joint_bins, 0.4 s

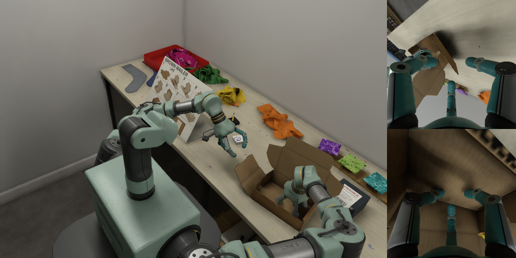R joints 88 26 -104 83 -115 66 123, 629 -90 22, 26 22 -94, -19 97 18, 41, tips 0 -24 146, 25 24 147, -23 13 146. L joints 64 48 -53 98 -113 89 117, 558 172 126, 18 -60 -78, -12 78 -62, 61, tips 0 38 140, 33 -19 140, -33 -19 140. Torso joints 331. Base. Camera -149 -433 984, 48 61 -63, 80 -60 3

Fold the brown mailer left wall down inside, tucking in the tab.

128 128 128 128 128 128 128 94 128 121 130 128 128 128 128 128 128 128 128 128 128 128 128 128 109 128 128 128 128 128 128 128 128 128 128 128 128 128
